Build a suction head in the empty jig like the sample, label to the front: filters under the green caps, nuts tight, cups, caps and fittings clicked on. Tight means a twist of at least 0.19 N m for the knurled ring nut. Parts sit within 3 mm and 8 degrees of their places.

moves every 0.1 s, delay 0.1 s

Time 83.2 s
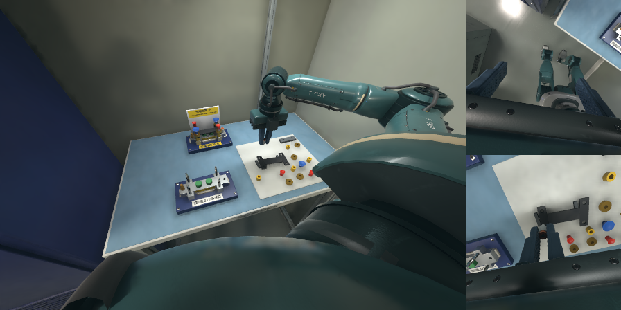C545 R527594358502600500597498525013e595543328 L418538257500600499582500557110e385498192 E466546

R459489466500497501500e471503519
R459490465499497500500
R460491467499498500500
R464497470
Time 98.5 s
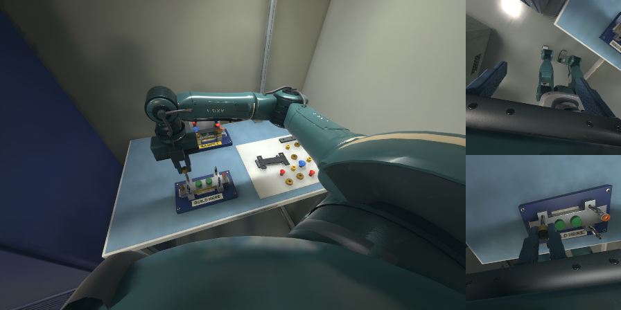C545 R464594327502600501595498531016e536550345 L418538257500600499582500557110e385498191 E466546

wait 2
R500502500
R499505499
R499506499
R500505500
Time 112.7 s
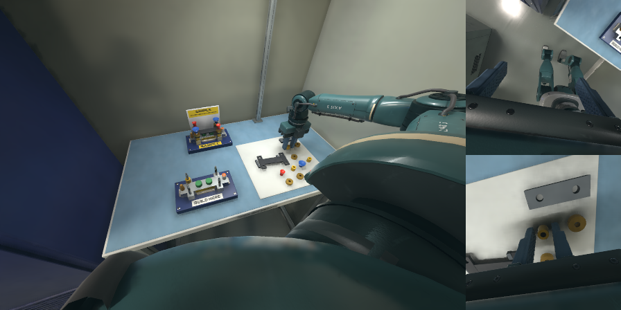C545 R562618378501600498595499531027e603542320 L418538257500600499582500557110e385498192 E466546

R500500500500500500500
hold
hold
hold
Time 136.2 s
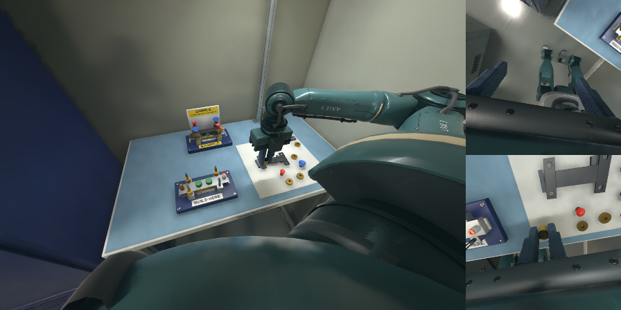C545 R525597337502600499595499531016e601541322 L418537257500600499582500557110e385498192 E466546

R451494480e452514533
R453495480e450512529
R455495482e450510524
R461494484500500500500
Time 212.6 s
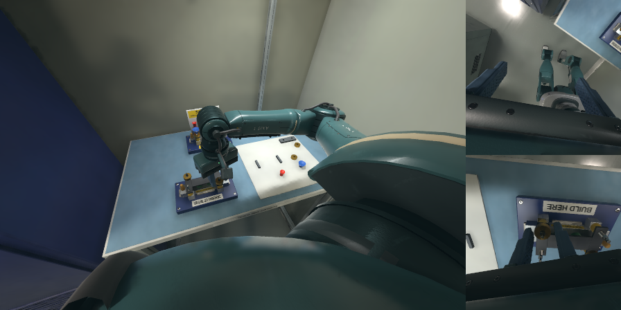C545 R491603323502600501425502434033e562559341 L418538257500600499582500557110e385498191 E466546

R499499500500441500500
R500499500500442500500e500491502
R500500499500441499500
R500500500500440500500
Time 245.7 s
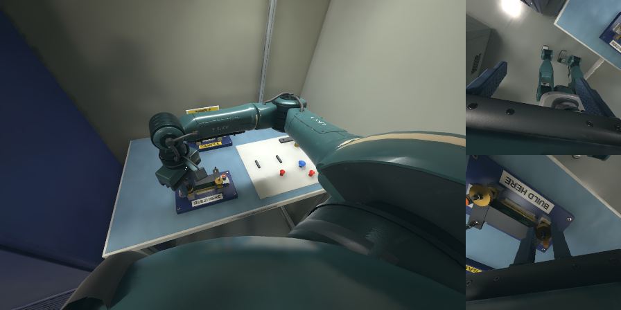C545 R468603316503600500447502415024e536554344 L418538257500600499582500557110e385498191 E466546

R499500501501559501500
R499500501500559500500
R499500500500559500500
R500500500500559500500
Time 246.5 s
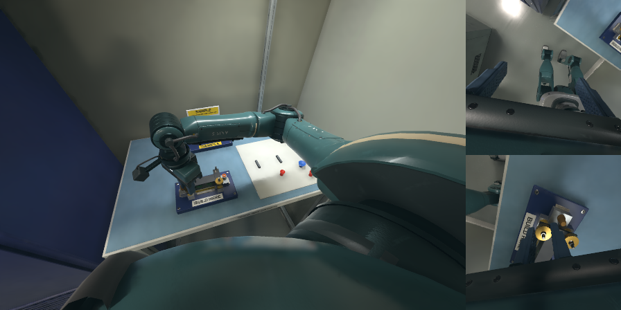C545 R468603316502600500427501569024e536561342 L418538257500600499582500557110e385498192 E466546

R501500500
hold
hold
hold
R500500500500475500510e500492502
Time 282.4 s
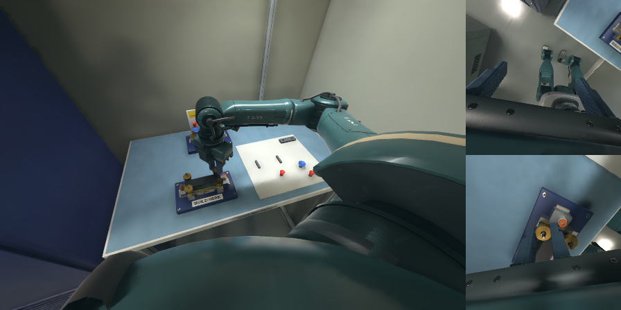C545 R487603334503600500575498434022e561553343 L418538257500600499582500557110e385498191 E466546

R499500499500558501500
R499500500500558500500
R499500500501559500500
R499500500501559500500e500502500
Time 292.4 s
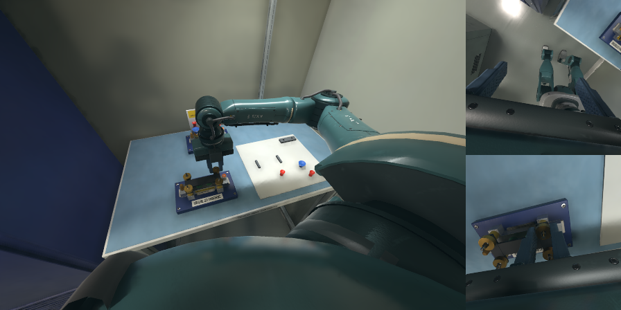C545 R487603334502600501598498518022e561551343 L418538257500600499582500557110e385498191 E466546

R499500499500559501500
R499500499500559501500
R499500499500559501500
R499500499500559501500
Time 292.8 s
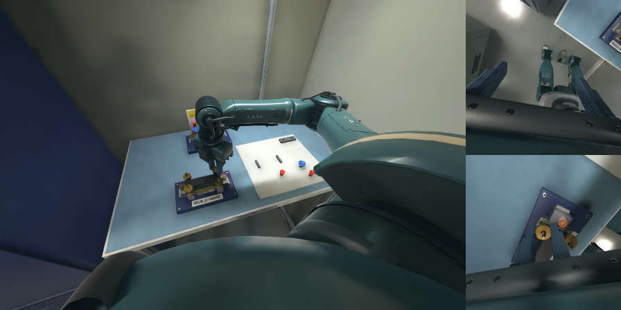C545 R487603334503600500576498435022e561553343 L418538257500600499582500557110e385498191 E466546

R499500499500559501500
R499500500501558501500
R498500500501559500500
R499500500500559500500e499503499
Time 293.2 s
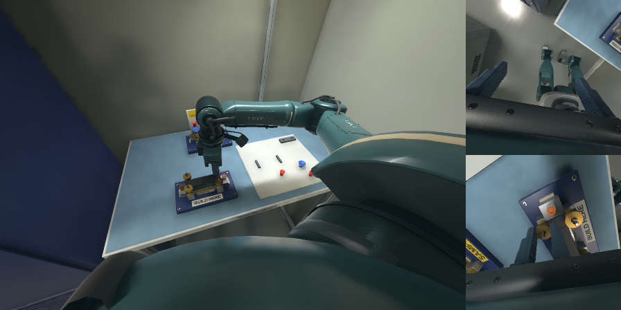C545 R487603334502600500496500400022e561555342 L418538257500600499582500557110e385498191 E466546

R499500500501558501500
R499500500501557501500
R499500500500550500500
R499500500500543500500
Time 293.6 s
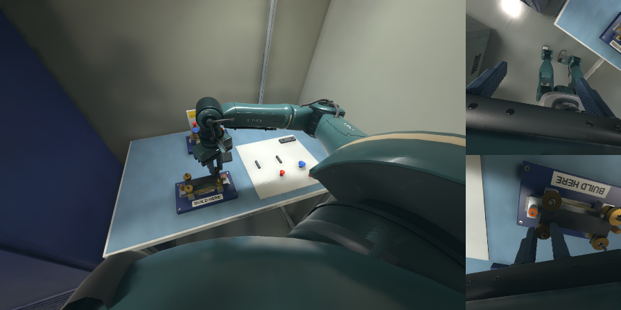C545 R487603334502600500421502439022e561557342 L418538257500600499582500557110e385498191 E466546

R500500500500540500500
R500500500500539500500
R500500500500539500500
R500500500500539500500e500501500
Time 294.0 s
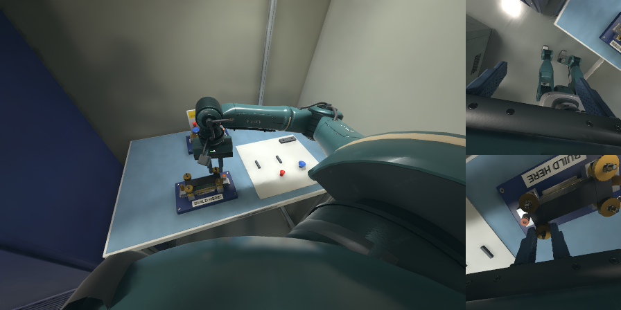C545 R487603334502600500400502495022e560559341 L418538257500600499582500557110e385498191 E466546

R500500500501539500500
R501500500501537500500
R500500501500523500500
R500500500500497500500
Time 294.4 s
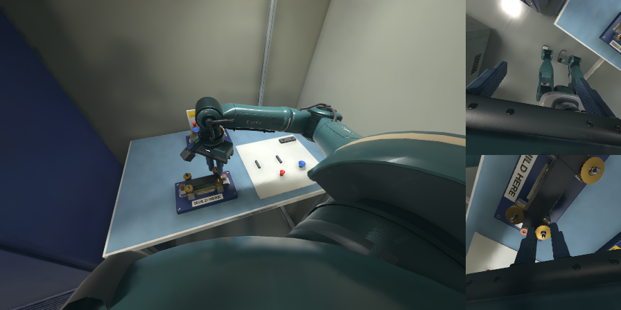C545 R487603334502600500412502547023e560560341 L418538257500600499582500557110e385498191 E466546

hold
hold
hold
hold
R500500499500499500511
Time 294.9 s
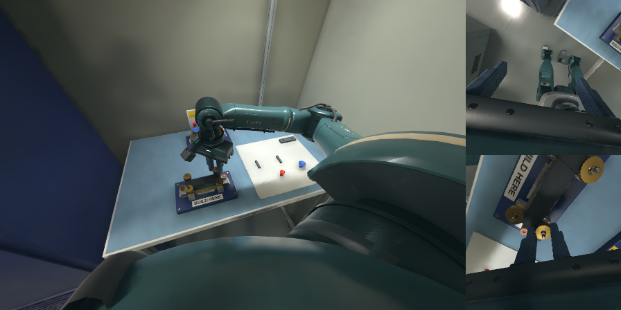C545 R487603334502600501409502542022e560560341 L418538257500600499582500557110e385498191 E466546

hold
hold
hold
hold
hold
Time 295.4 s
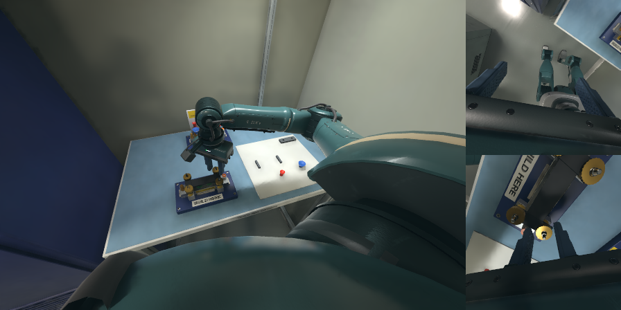C545 R487603334502600501409502541033e560560341 L418538257500600499582500557110e385498191 E466546

R501493500
R501486500500500500495
R503480501500499500500e502485504
R505478501500498500500e503481504
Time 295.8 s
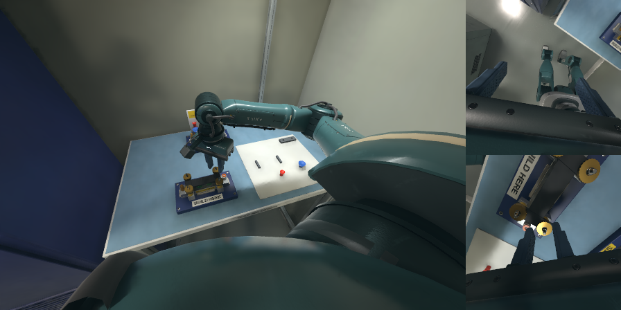C545 R487599334502600501409502541028e560559342 L418538257500600499582500557110e385498191 E466546

R508483501500494500500e509484502
R511491501500489500500e511492499
R515499502500484500500e517496497
R519505502500479500500e523499494
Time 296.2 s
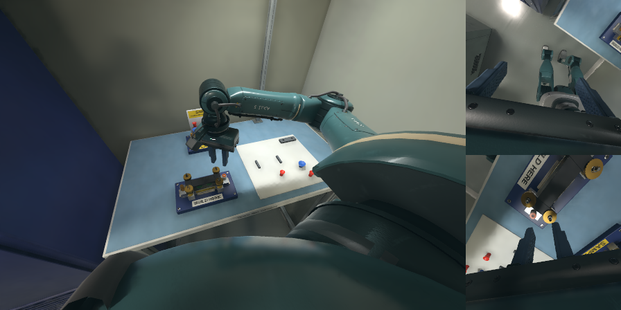C545 R492593335502600501404502530028e563553343 L418538257500600499582500557110e385498191 E466546

R525508504500474501500e531499490
R530510504500470501500e536496487
R534511504500468500500e537493485
R534511505501467500500
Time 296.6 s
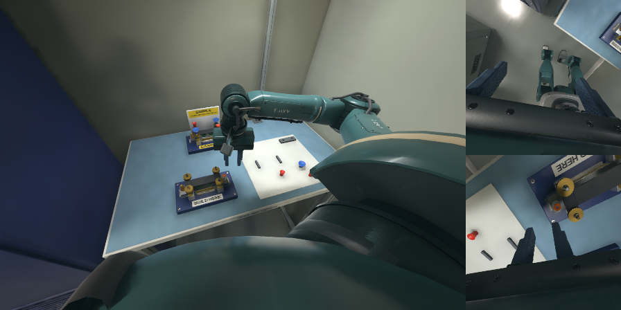C545 R503597336501600500401501488028e576552338 L418538257500600499582500557110e385498191 E466546

R533510505501467500500
R534510504500467500500
R535510505500468500500
R535510505500468500500
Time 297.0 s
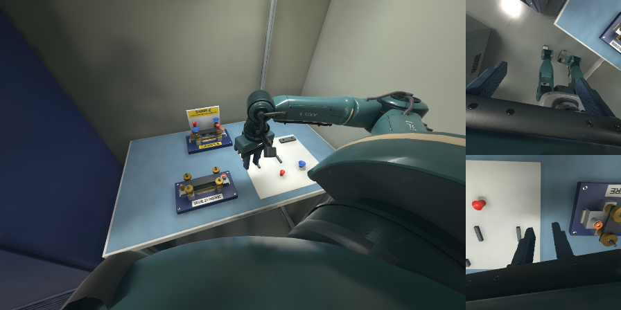C545 R518602338500600500419500442028e592547330 L418538257500600499582500557110e385498191 E466546

R534509504500468499500
R534509504500467499500
R531509504500467499500
R529509504500468499500
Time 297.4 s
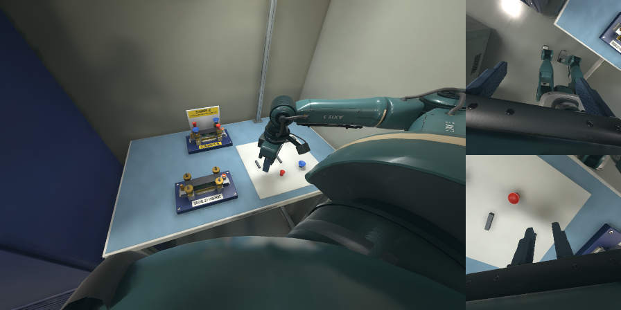C545 R533606340500600499456499410028e604541319 L418538257500600499582500557110e385498191 E466546

R526507504500469500500
R522506503500472500500
R517505502500477499500
R513504502500481499500
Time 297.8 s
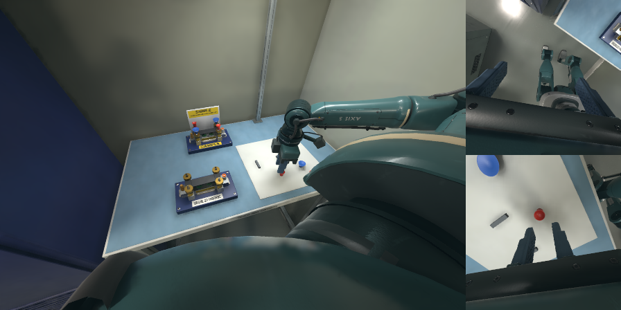C545 R544609341501600498499498400028e609535312 L418538257500600499582500557110e385498192 E466546

R509502501500487499500
R506501501500493500500
R502501501500497500500
hold
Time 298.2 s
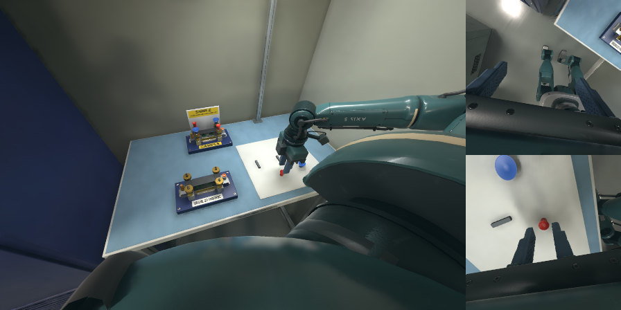C545 R548610341501600498516498401028e611533309 L418538257500600499582500557110e385498192 E466546

R500500500
hold
R500501500
R500506499
R500512498501500500500
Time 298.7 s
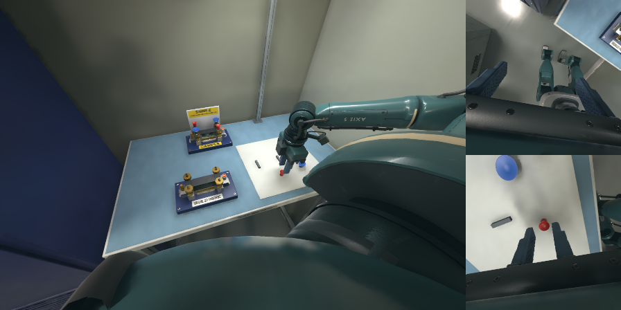C545 R548611341502600498516498401028e611533309 L418538257500600499582500557110e385498192 E466546

R500515499
R499515500
R500512500
R500508500
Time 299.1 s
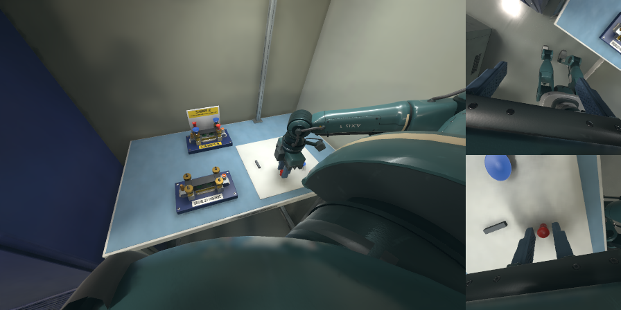C545 R547617341502600499516498401028e610534311 L418538257500600499582500557110e385498191 E466546

R500504500
hold
hold
R500499500500500500472
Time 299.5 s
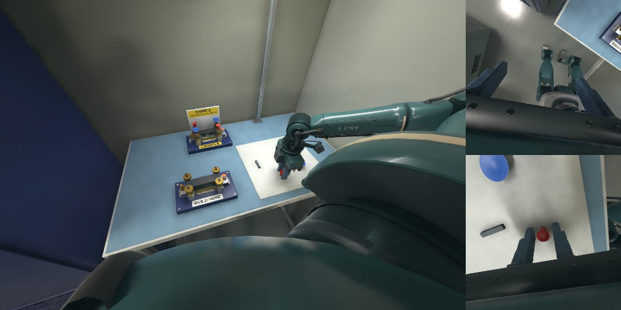C545 R548618341502600499516498401028e610535311 L418538257500600499582500557110e385498191 E466546

hold
hold
hold
hold
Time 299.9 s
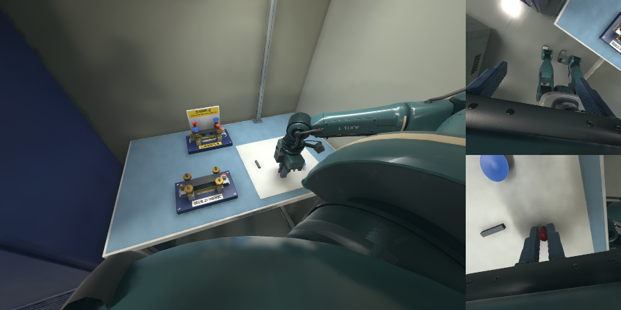C545 R548618341502600499516498401012e610535311 L418538257500600499582500557110e385498191 E466546

hold
R499493500
R495486499
R484478497500496500500
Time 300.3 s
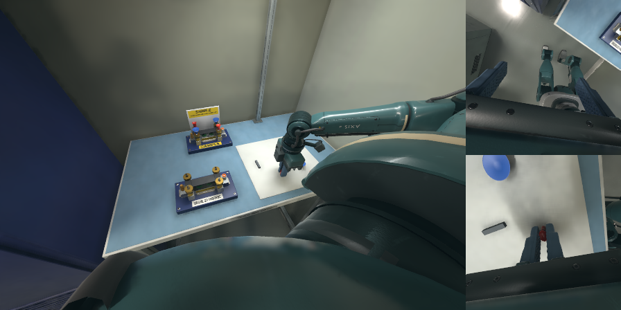C545 R547616341502600499516498401011e610535311 L418538257500600499582500557110e385498191 E466546

R472474495500491500500
R460476493500485500500
R452481492500479500500
R449484492500473500500
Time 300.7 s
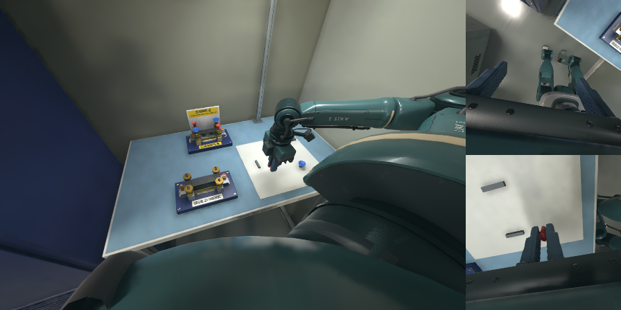C545 R533606339502600499533499406011e606539317 L418538257500600499582500557110e385498192 E466546

R448484492500470501500e459521535
R448484491500468501500
R448485491501468501500
R447486491501468501500
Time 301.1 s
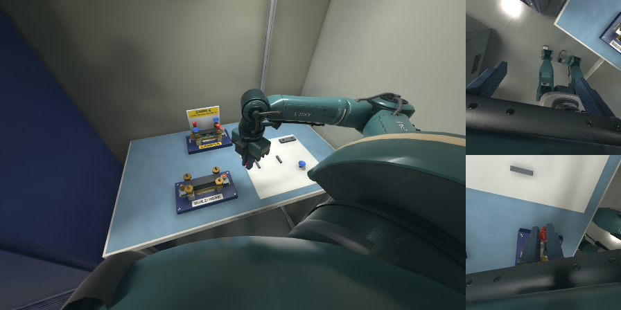C545 R510599335501600500572500431011e588549332 L418538257500600499582500557110e385498192 E466546

R447487492500468501500
R447491491500468501500
R447494491501469502500
R449495491501469502500
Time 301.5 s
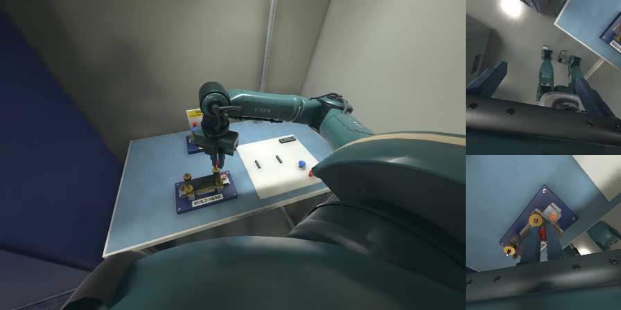C545 R487594331500600501596500474011e563554342 L418538257500600499582500557110e385498191 E466546

R452496492500469502500
R461500494500473501500
R470503495500479501500
R481506497500485501500
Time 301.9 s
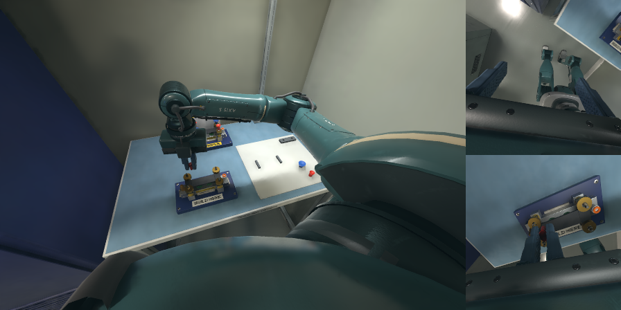C545 R468593328498600500598502517011e543554344 L418538257500600499582500557110e385498192 E466546

R491506499500491501500
R498504500500496501500
R500502500
hold
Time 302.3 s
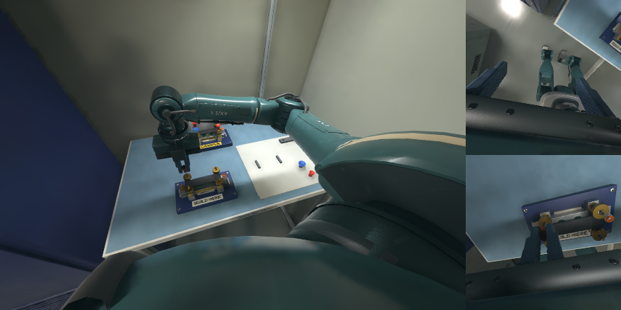C545 R464595328497600499596503529011e538555344 L418538257500600499582500557110e385498191 E466546

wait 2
R500502499500500499500
R501504498
R501505499
R500505500
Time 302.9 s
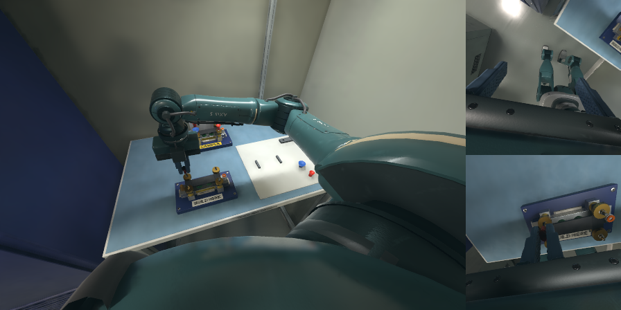C545 R464596327498600499596502529011e538555344 L418538257500600499582500557110e385498191 E466546

R500505500
R500505500
R500506500
R500507500
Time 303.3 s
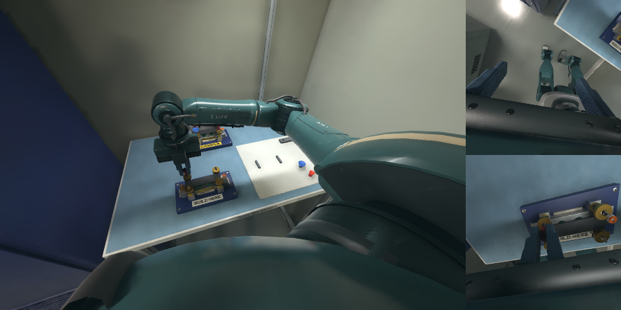C545 R464597327498600499596502529011e538556344 L418538257500600499582500557110e385498192 E466546

R500500500
hold
hold
hold
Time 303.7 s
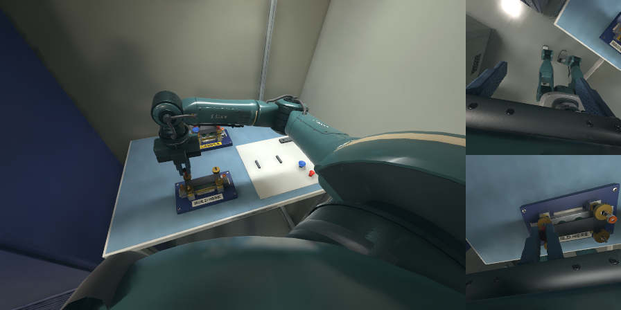C545 R464597327498600499596502529011e538556344 L418538257500600499582500557110e385498191 E466546

hold
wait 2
R500500500500500499500
hold
hold
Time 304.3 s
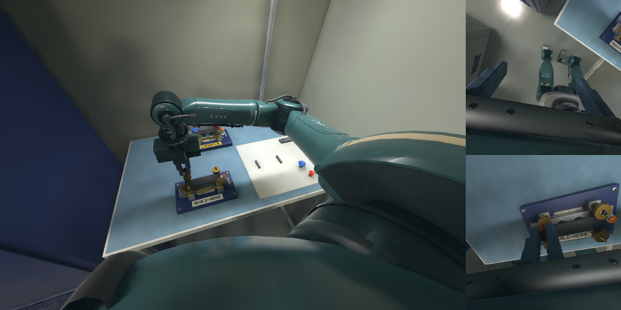C545 R464597327499600499596501529011e538556344 L418538257500600499582500557110e385498191 E466546

hold
R500501500
R501501500
R501501501
hold
R499501501
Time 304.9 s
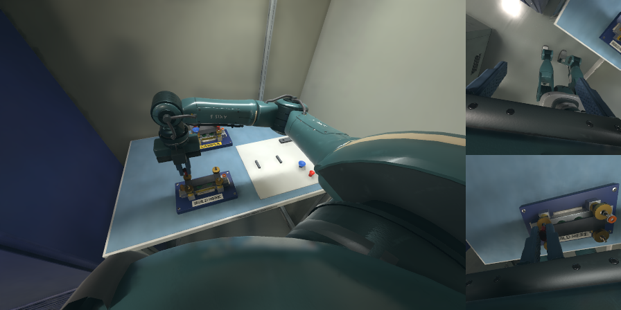C545 R464597327499600499596502529011e538556344 L418538257500600499582500557110e385498192 E466546

hold
R499501500
R499502499501500500500
R500503499
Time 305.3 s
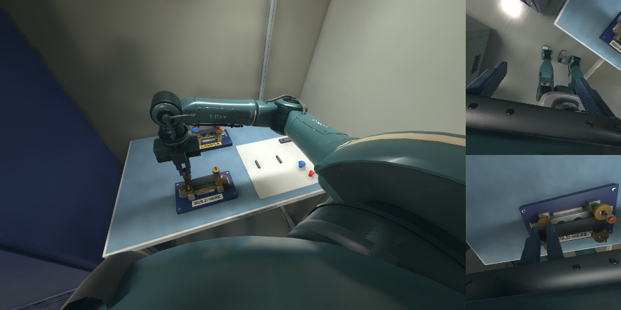C545 R464597327499600499596501529011e537556344 L418538257500600499582500557110e385498192 E466546

R500504500
R500506500
R500507500
R500500500
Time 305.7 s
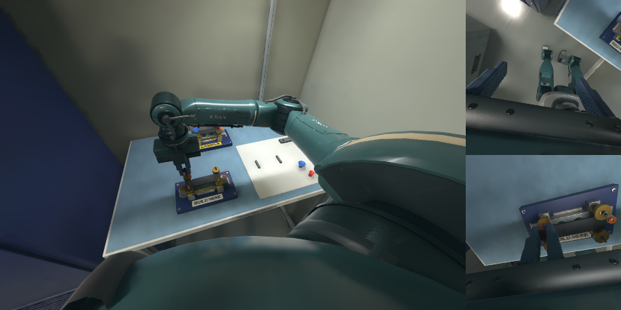C545 R464597328499600500596501529011e537556344 L418538257500600499582500557110e385498192 E466546

R500500500
hold
hold
hold
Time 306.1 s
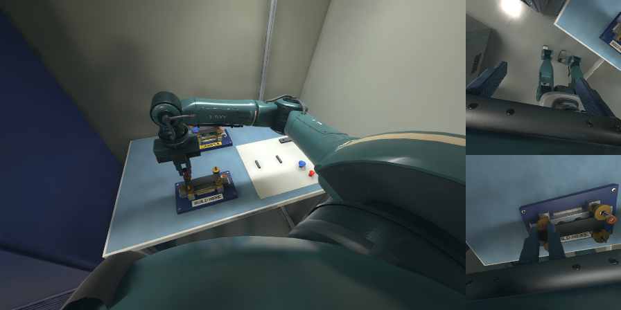C545 R464597327499600500596501529014e537556344 L418538257500600499582500557110e385498191 E466546

hold
hold
R500502499
R499503499
R499504499
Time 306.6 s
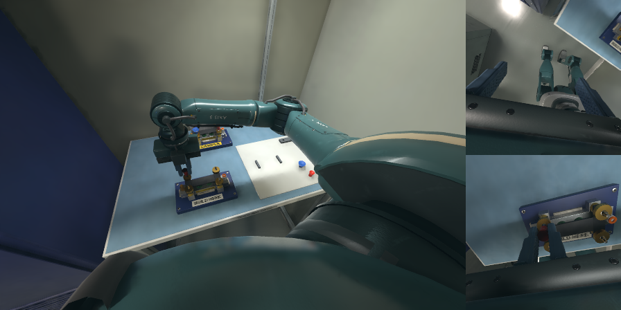C545 R464598327499600500596501529016e537556344 L418538257500600499582500557110e385498191 E466546

R499504499
R500503499
hold
hold
R500503499
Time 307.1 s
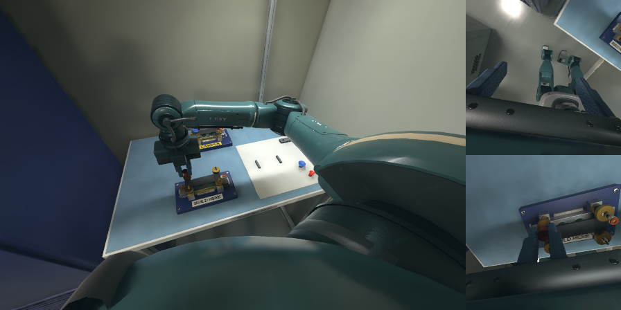C545 R464599327499600500596501529017e537556344 L418538257500600499582500557110e385498191 E466546

R500506499
R500508499
R500509499
R500510499
R500508499
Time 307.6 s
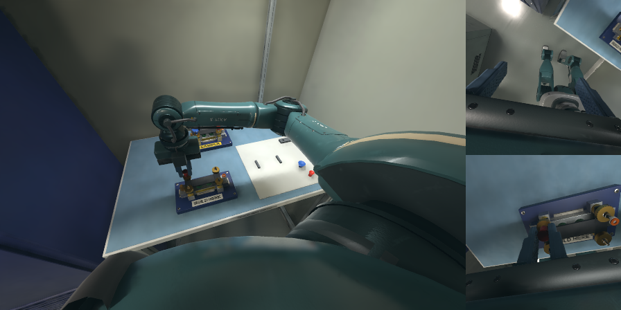C545 R464599327498600500596501529017e537556344 L418538257500600499582500557110e385498192 E466546

R499504499
R499499499
hold
R500498499
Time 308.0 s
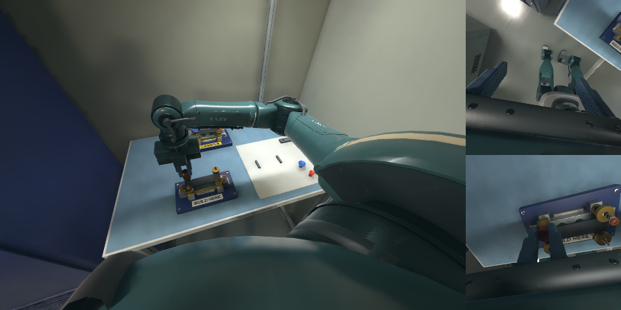C545 R464599327499600500596501529017e537556343 L418538257500600499582500557110e385498191 E466546

hold
hold
R500500500500500500500
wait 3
R500500500500500500510
R500500500500500500509
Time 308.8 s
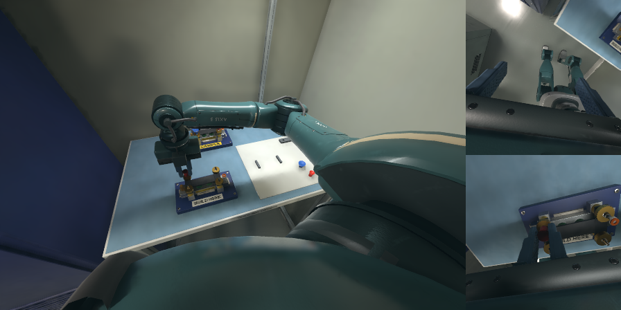C545 R464599327499600500596501529017e538556343 L418538257500600499582500557110e385498191 E466546

hold
R500500500
R500497500
R500490499500500499500
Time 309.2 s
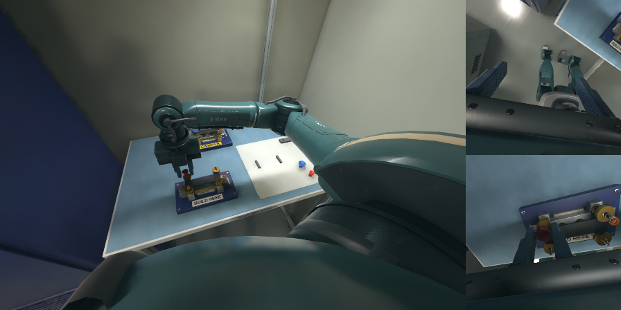C545 R464599327499600500596501529026e538556344 L418538257500600499582500557110e385498191 E466546

R502484499500500499511
R506480501
R513482503e514483505
R522493505e523486504
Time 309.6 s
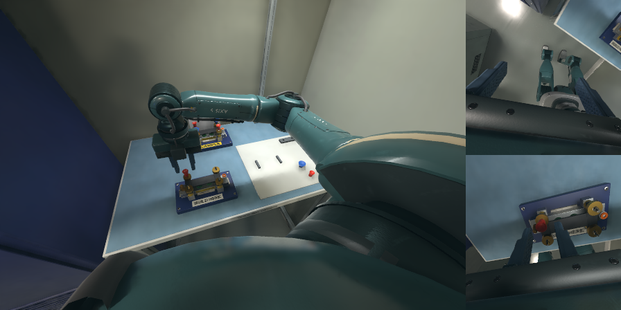C545 R466592327499600500596501529037e538553344 L418538257500600499582500557110e385498191 E466546

R531503507e533496501
R541508510e544500498
R547510512
R550510512
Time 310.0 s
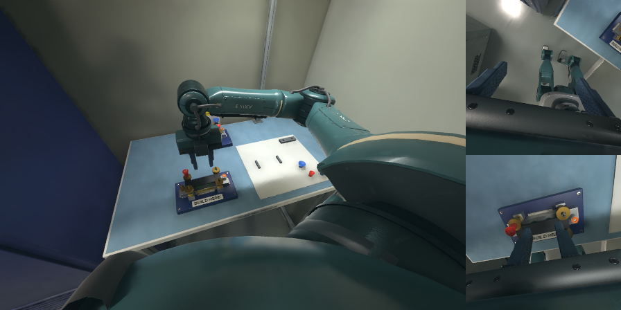C545 R481593331499600500596501529037e552550345 L418538257500600499582500557110e385498191 E466546

R551509512
R551508512
R550509512500499499500
R550510512
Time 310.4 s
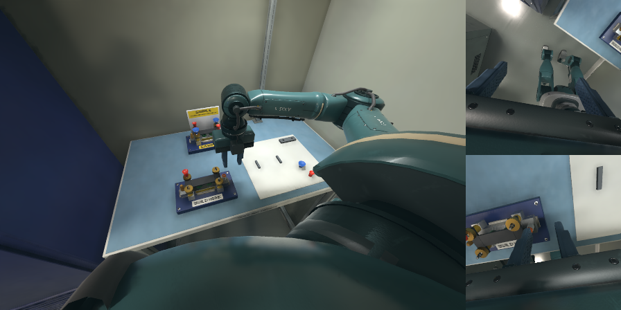C545 R504597336499600499596501529037e577549339 L418538257500600499582500557110e385498191 E466546

R550510512
R551510512500500499500
R551510512
R551510512500500499500
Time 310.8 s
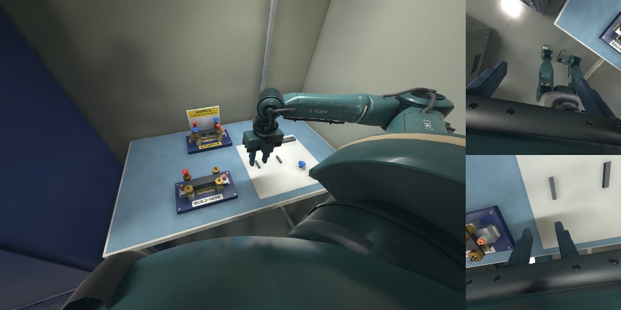C545 R526602341500600499595501530037e597544326 L418538257500600499582500557110e385498191 E466546

R551510512
R551510512500500499500
R551510512
R548509512
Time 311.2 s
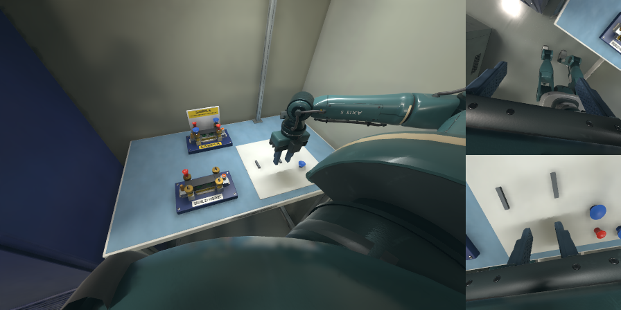C545 R548606347500600498595500530037e610535311 L418538257500600499582500557110e385498191 E466546

R542508510500500499500
R534507508
R525505506
R516503504
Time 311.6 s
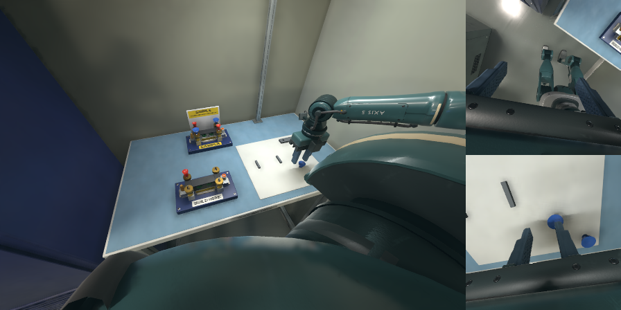C545 R565610350501600497595500530037e615529302 L418538257500600499582500557110e385498191 E466546

R510502502e501501497
Re501503498
hold
hold
